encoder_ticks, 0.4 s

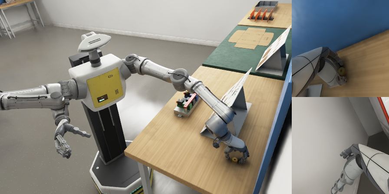R joints -50 114 65 144 -152 70 -11, 529 -325 301, 85 42 -31, 48 -86 17, 104, tips 9 -10 133, 25 112 135, 7 113 135, -11 113 131. L joints 87 33 -97 28 -100 59 -119, 878 285 17, 0 0 -100, -77 -64 0, 39, tips 14 -23 134, 25 -78 135, 7 -79 135, -11 -43 71. Torso joints 676. Base. Camera 1237 -404 935, -70 43 -57, 59 80 -11
1483,3347,2790,3690,324,2847,1920,104,9,-10,133,25,112,135,7,113,135,-11,113,131,3035,2421,949,2364,910,2718,698,39,14,-23,134,25,-78,135,7,-79,135,-11,-43,71,676,0,0,2048

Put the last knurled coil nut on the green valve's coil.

1482,3349,2789,3688,323,2846,1921,104,9,-10,133,25,112,135,7,113,135,-11,113,131,3029,2418,950,2361,909,2710,694,39,14,-23,134,26,-78,135,7,-79,135,-11,-43,71,676,0,0,2048
